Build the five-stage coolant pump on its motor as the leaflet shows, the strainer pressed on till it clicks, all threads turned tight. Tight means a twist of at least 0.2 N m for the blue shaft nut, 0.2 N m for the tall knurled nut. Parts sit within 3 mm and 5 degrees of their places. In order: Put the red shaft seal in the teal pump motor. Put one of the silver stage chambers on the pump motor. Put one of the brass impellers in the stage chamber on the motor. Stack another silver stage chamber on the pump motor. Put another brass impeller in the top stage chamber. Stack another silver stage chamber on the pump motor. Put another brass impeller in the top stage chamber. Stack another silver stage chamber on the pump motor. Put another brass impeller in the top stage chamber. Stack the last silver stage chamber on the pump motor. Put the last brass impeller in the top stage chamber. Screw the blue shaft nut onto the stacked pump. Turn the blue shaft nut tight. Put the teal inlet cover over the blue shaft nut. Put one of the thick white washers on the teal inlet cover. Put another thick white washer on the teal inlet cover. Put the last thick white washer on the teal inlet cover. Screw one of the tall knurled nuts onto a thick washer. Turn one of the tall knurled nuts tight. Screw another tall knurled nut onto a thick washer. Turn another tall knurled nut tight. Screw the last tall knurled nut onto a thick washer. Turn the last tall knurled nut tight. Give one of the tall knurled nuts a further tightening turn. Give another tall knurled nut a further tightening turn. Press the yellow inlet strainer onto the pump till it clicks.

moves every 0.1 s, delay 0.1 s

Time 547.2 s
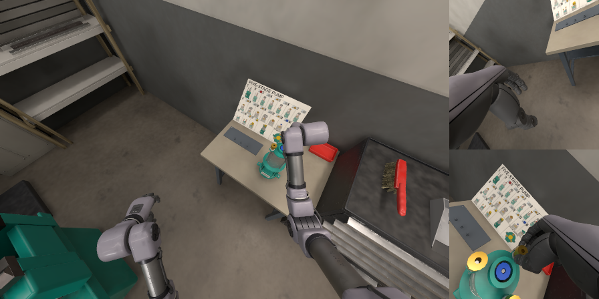C561 R578648343500600500532500595015t518530624i522563625m505558625r488543555l472540551e569643252 L431665267495600498512499401059t515490625i524416626m505416625r486415622l464416609e465653180

R499500501500518500500
R499500501500519500500
R499500501500519500500
R500500500500520500500
R500500500500520500500
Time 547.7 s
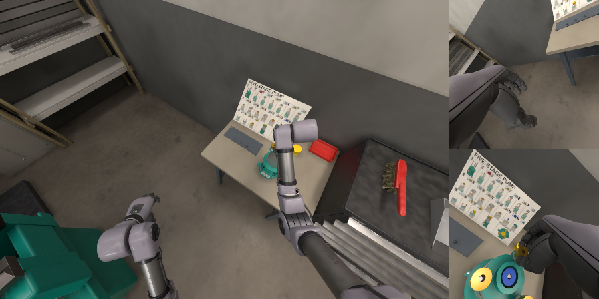C561 R578648343500600500558500582016t512530623i522561625m505560625r488543555l472540551e562642254 L431665267495600498512499401059t515490625i524416626m505416625r486415622l464416609e465653180

R500500500500519499500t507533486i499483493m500483491
R501500500499516499500t509534485i499483493m500482491
R501500500499513500500t511536484i499482493m500480490
R501500499500512500500
R501500499500511500500t514536483m500480489
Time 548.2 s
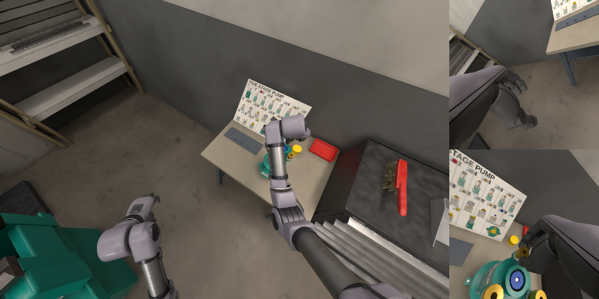C561 R578648343500600500581500559015t507530623i522559625m505561625r488543555l472540551e555639258 L431665267495600498512499401059t515490625i524416626m505416625r486415622l464416609e465653180

R501500499500509500500
R501500498499506500500t516537483
R501500498499505500500
R501500498500505500500t518537483
R501500498500505500500
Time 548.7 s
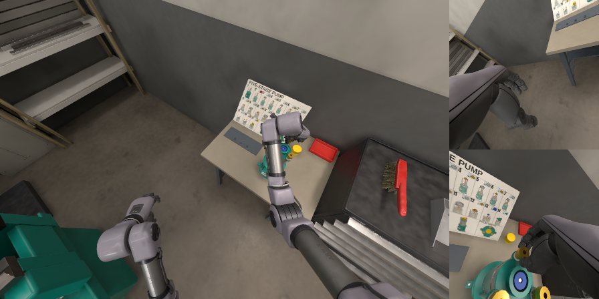C561 R578648343500600500587500549015t506530623i521558625m505561625r488543555l472540551e554638259 L431665267495600498512499401059t515490625i524416626m505416625r486415622l464416609e465653179

R501500498499505500500t519538482i499484493m500479489
R501500498499505500500
R502500497500505500500t510537482
R502500497500505500500
R502500497499505500500
